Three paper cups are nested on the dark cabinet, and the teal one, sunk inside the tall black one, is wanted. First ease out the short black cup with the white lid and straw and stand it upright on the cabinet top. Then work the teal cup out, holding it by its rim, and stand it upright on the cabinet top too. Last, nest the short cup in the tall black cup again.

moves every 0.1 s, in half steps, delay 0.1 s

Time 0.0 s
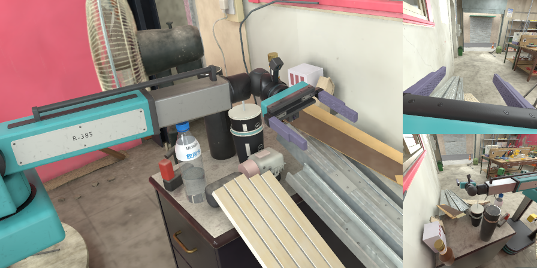C527 R550618458543515411410512458128e497606511

hold
R501500498508500495500
R504500498520498487500
R504500498529498480500
R501498498532500480500
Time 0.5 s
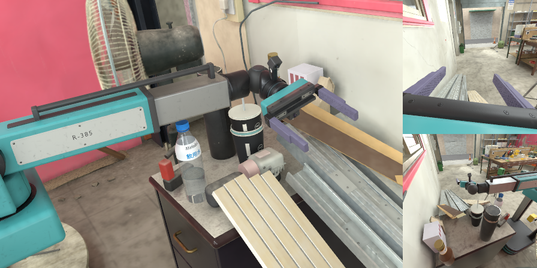C527 R551618457545522414412525460128e496602509

R502500501532500480500
R501500503530502479500
R501500503530504479500
R499502502530504479494
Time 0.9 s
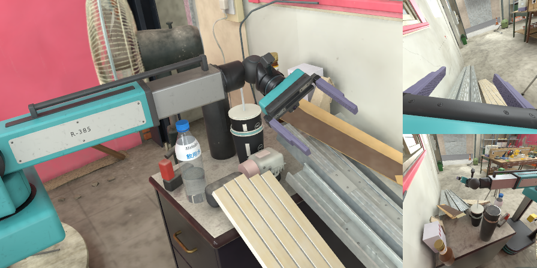C527 R551618458549534419417547470128e493595505

R499500502530506479500
R498500503532508480490
R498502503531510482500
R498502503529510480495
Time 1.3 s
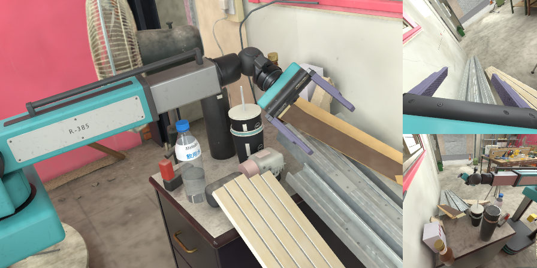C527 R550618458550544426425565487118e492589502

R497502505529512480500
R495502504531512482496
R495502504530514483500
R495502504528516482500
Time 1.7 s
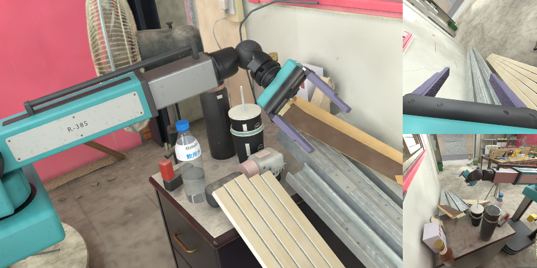C527 R550619459551552431435575510109e491584499

R497504505528516482500
R494504506528516482500
R494504506527518484500
R493504507529520485500
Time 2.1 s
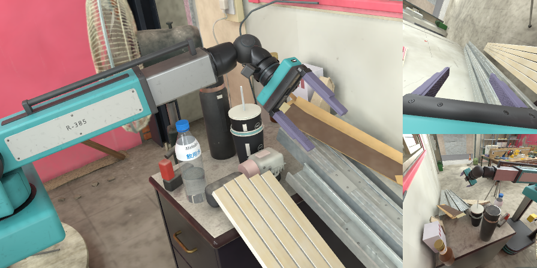C527 R548620460550559437448579533109e490581497

R494506510527520487500
R492506509526520486500
R492506509526522486500
R491508511526524488500
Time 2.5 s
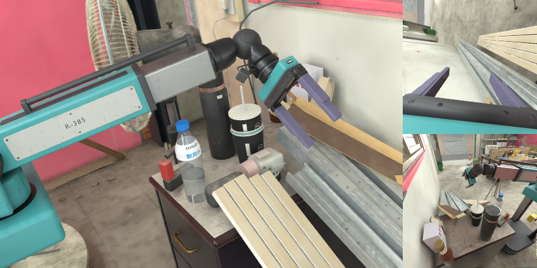C527 R547621462547566442464575556109e490578496

R491508514526524488500
R491506514525524487500
R489506514524524489500
R489508517524526492500
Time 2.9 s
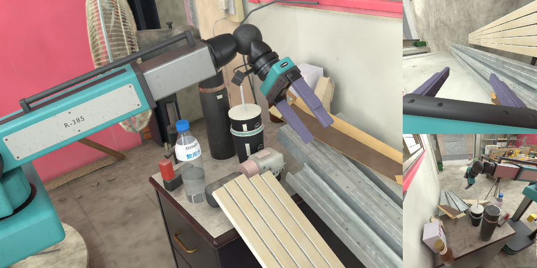C527 R545622465543573446482565574109e491575496

R488508519524526492500
R487508520524526492500
R488508523524528492500
R487506525524528492500
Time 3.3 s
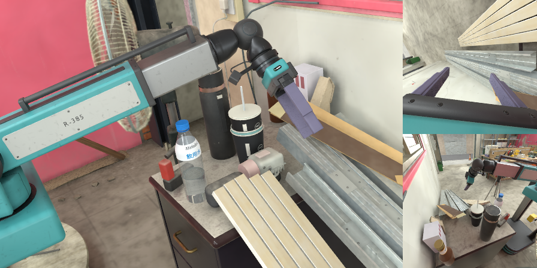C527 R542624470538579452503551586109e492573496

R487506527523528493500
R485506528523528493500
R485506531521528492500
R484504533522530495500
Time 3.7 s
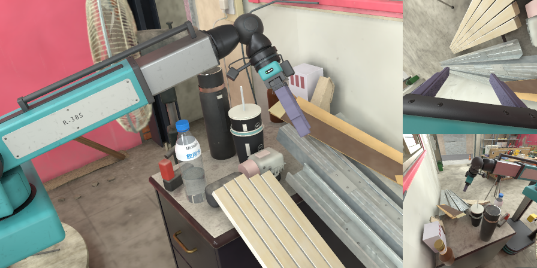C527 R539625476533585458525535590109e492571498

R483504534521530497500
R484504537521530497500
R483502539521530497500
R482500540521530497500
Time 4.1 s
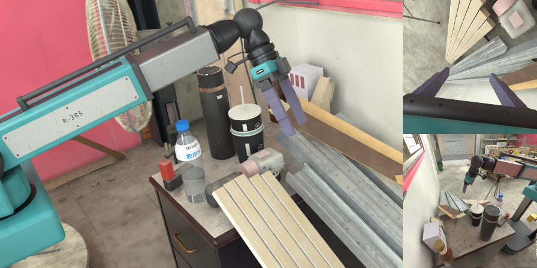C527 R535626484527590465546520587109e493568500

R479500544521530497500
R478498545521530497500
R477496547522530499500
R479496548522530499500
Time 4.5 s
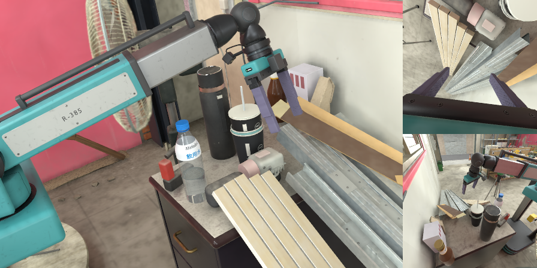C527 R531626494522594474565506576109e492565504

R478494550521532501500
R475492551521532501500
R474490552521530501500
R474490552519530503500
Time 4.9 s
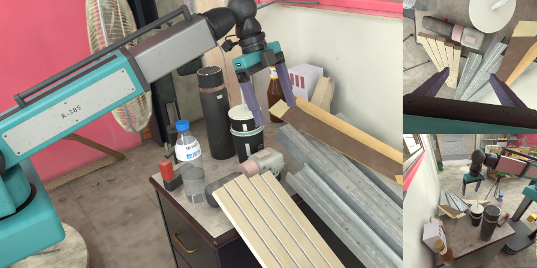C527 R526624504517597484581495558109e491562507

R475488555519532503500
R473486554520532506500
R471484553520532506500
R471482553520530506500
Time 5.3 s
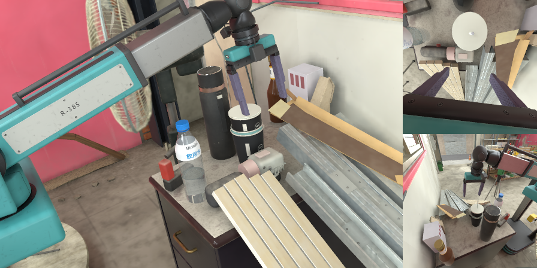C527 R520621516512599495593491536109e490558511

R471478553519530507500
R471476550519532507500
R473476547518532509500
R471476546518530509500
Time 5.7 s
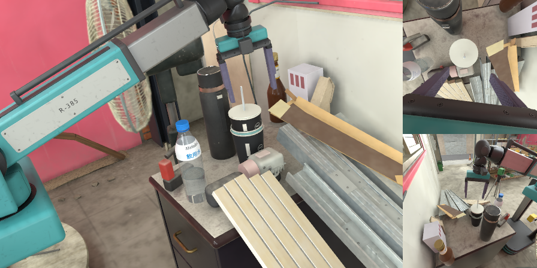C527 R514616527507600506599493512109e487554513

R472474544517530511500
R472472541517532511500
R479480529514524509500
R490492512
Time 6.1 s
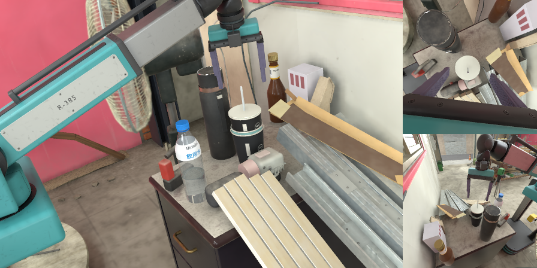C527 R508611535502599517600499490109e485550514

hold
hold
R501532498
R501566498
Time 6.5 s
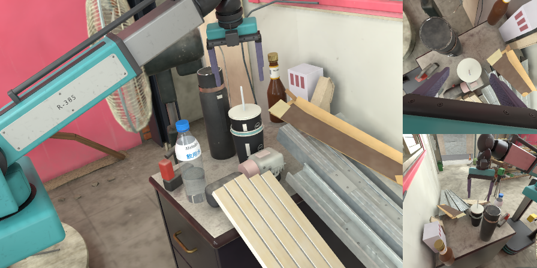C527 R508613536502598517599500490109e485552514

R503582499
R502578501
R500568500
R498558499
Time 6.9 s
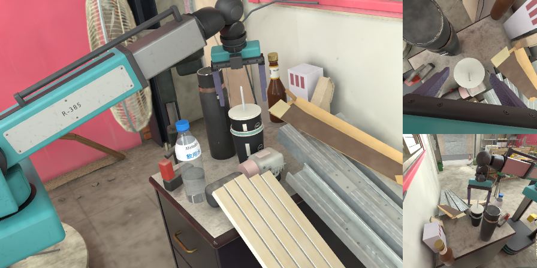C527 R508630536502598517600500490109e485566513

R500544500
R500528500
R500514500
hold
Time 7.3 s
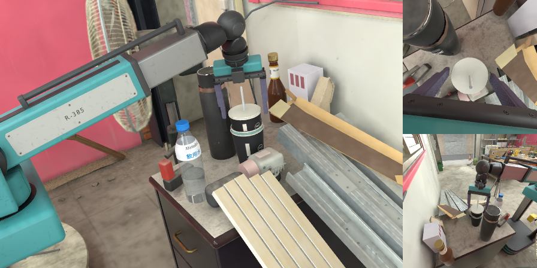C527 R508637536502598517599500490109e485572513

hold
R500498500500500500497
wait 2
R500500500
R500500500500500500497
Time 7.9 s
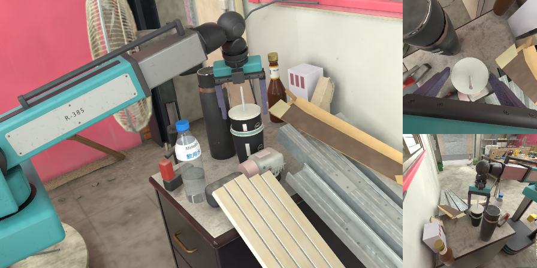C527 R508637535502598517599500490106e485572513

hold
R500500500500500500497
hold
R500500500500500500497
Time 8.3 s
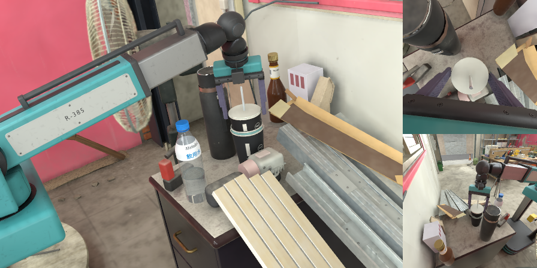C527 R508637535502598517599500490100e485572513

hold
R500500500500500500497
hold
R500500500500500500497
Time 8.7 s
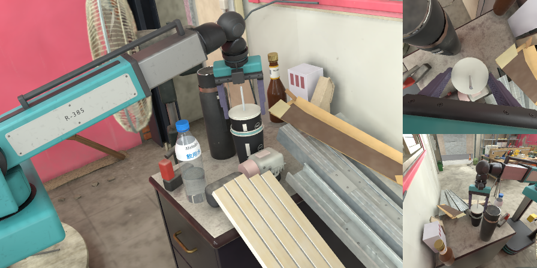C527 R508637535502598517599500490094e484572513

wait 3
R500494500
R500488500
R500490496507500500500
R502496494512500500500
